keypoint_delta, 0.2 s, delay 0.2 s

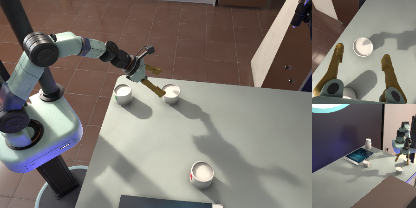R 12 656 657, 73 68 8, 11 0 -99, 100. Camera 756, 0 77 64, 100 0 0

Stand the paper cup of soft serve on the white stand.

R530532504500500500500500500
